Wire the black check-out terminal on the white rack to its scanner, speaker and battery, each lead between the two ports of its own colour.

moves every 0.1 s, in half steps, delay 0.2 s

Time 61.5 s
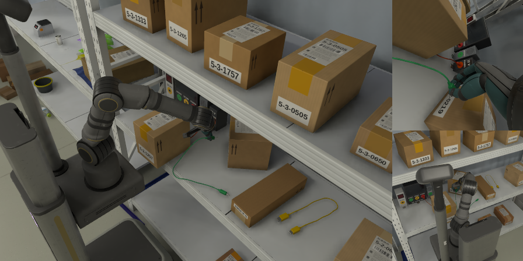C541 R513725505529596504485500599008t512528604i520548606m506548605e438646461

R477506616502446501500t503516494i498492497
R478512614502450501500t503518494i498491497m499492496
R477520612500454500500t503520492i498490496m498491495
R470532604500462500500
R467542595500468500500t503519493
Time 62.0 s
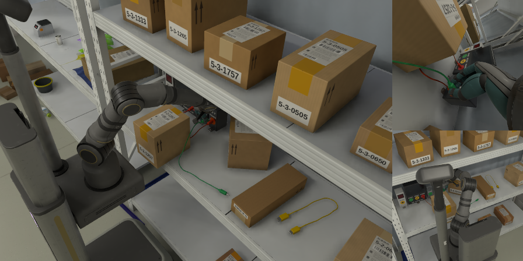C541 R508725531524596516446500584008t513528604i520548606m506548605e451653465

R466554574500478500500m500491496
R471560554500486500500
R479558534
R487548517t502514495i498493498m500494497
R494530509
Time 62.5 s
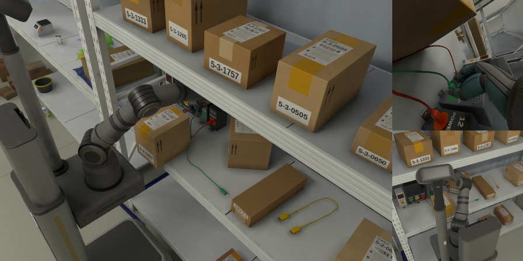C541 R501735550520596521428500569008t513528604i520548605m505548605e461662474

R498516506
R500506506500500500500
hold
hold
hold
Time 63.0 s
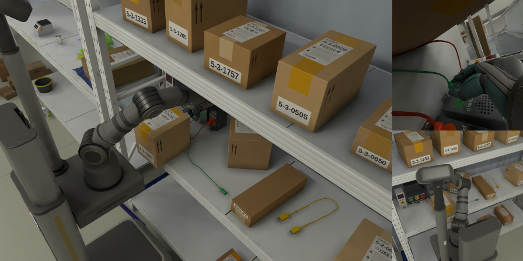C541 R500742554520596521427500569008t513528604i520548606m506548605e463665476

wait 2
R504498501502506501500
R508498502502510499500
R511498505502512499500
R511498507501510498500
R510498509
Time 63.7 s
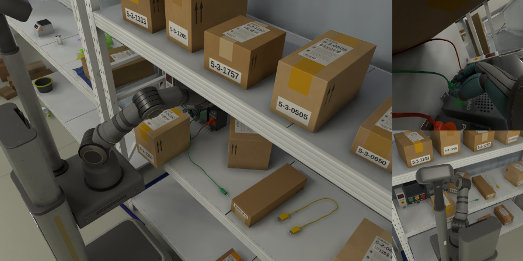C541 R500742554521596521430500571008t513528604i520548606m506548605e463664475

R511498507
R509498506
R507500504
Rt502516495i499491497m499492497
R505500503t502518494i498490496m499491496
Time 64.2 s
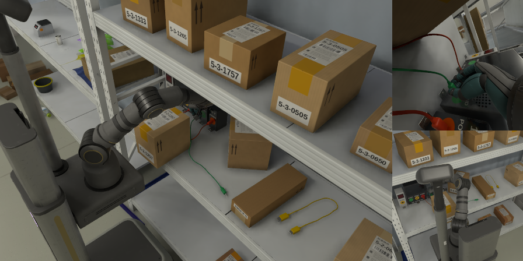C541 R502742555522596520432500574008t513528604i520549606m506548605e463665476

Rt502519493
Rt501519493
hold
Ri498489496
R500500500
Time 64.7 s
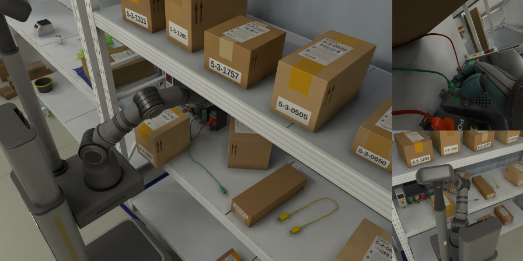C541 R502742556522596520432500574008t514528604i520549606m506548605e463665477

R497500495
R493500494
R492500492t501516494i498491497m499492496
R493498494t501513496i498493498m499493497
hold
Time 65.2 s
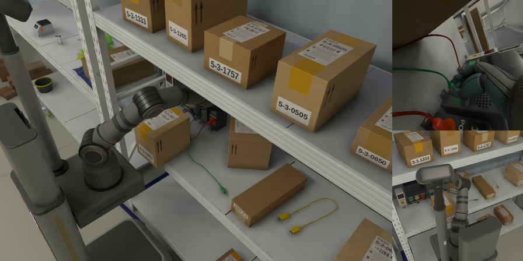C541 R501742555522595520432500574008t513528604i521548606m506548605e463664476

Ri498493497
hold
hold
R501500502
R503502505501502498500
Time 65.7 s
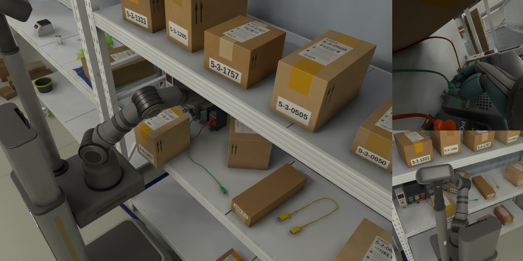C541 R501742554522595520432500574008t513527605i520548606m506548605e462664475

R505502505
R507502506
R509500506
R509500506
Rt502515495
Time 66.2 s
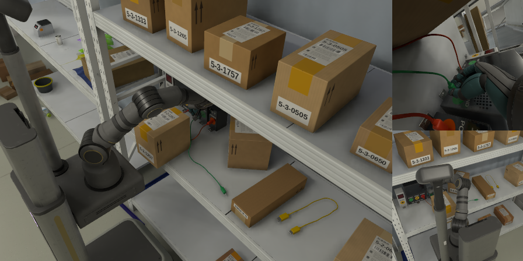C541 R502742555523595520433500574008t513527605i520548605m506548605e463664476

hold
Rt502517494i499493498
Rt502518493i499492497m499492496
Rt503520492i498491497m499491495
Rt503523490i498489496m499488494
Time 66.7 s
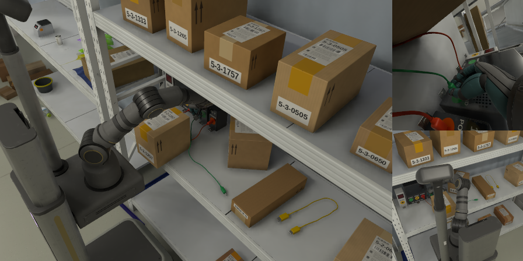C541 R503742556523595520433500574008t513528604i520548606m506548605e463665477

R505500503502498501500t505534482i496483493m498483491
R509500506t505536479i496481491m498481489
R513500507500498500500t505537479i495480491m497480489
R514498508500498500500i496479490
R514500508
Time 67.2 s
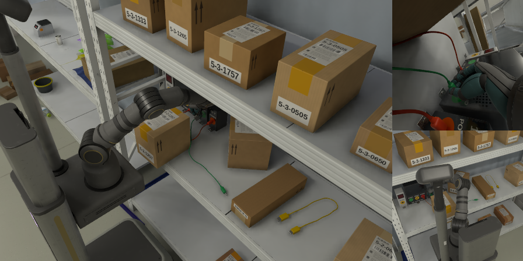C541 R503743556522595521432500573006t513529604i519549606m506548605e464666477

R516500508t505536478i495481490
R518502509
R520502510
Rt504535479i496478489
R519502507
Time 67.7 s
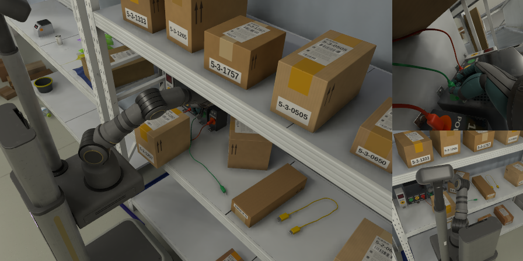C541 R504742557521595521431499572006t515531604i520550606m506549606e465668478

hold
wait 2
R518504503
R520504501
R521506497
R523506498
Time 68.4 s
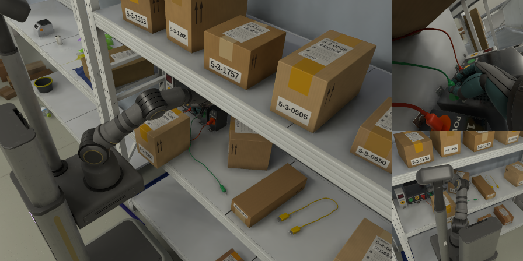C541 R504742558521596521431499572006t516531604i520550606m506549606e465668479

R519506497
hold
hold
R511504497
R505502495
R501500496
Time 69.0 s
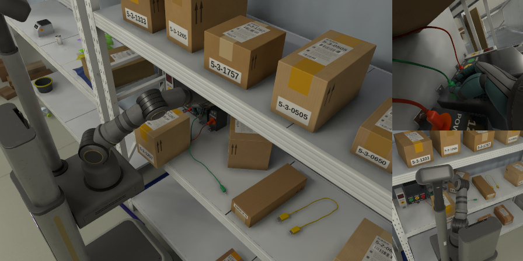C541 R505743558521595521431499572006t514531603i520550606m506550606e466669478

R497500495
R497500495
hold
hold
R499498496t504527487i497483493m499484492
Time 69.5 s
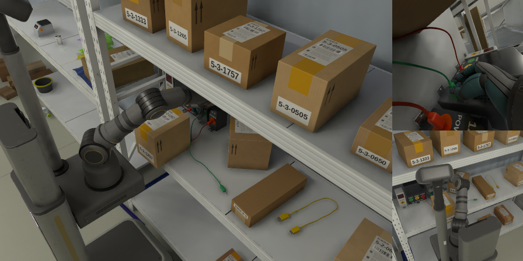C541 R505743557522595521431500573006t512531603i520550606m505550606e465667478

R499496496t501510497i499494498m500494498
Rt500499500i500501500m499500500
R499494496i501502500m498501500
R496484491t500499500i500502500m499502500
R496474484499502502500t501499499i500502499m500502499
R502460469503504505500t501495500i500505500m500505499
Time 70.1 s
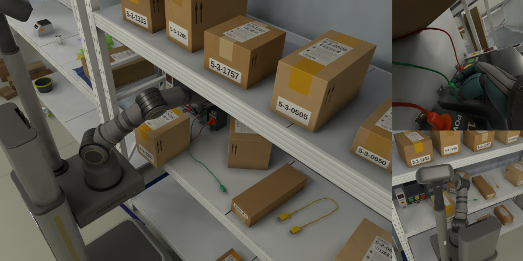C541 R505742557522595521432500573011t512528604i520552606m506552607e464666477

R513452452508508508500t500490500i500510499m500509499
R529450429513512514500t500490501i500509500
R540452411516518517500i500505500
R544458398518524519500
R537464390516530519500
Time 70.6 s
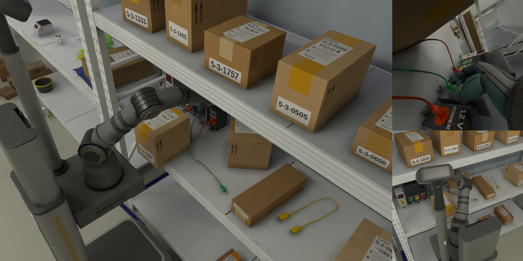C541 R506734549519595524435494576027t512521604i520561606m506560606e462663471

R518472385510540517500
R501478380502548515500
R483484378496556514500
R476490380494560513500
R481496385494562509500
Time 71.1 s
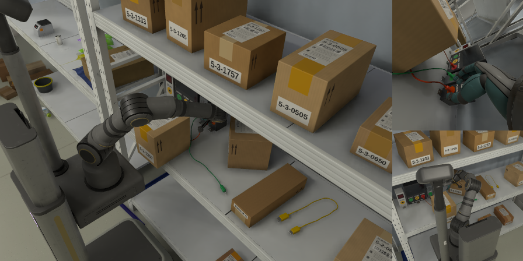C541 R511726522514595529462478590032t512517605i519562606m506561606e450654455

R491502392493562504500
R510508401490560497500
R527512412490560491500
R541516422490558485500
R549520426491560481500
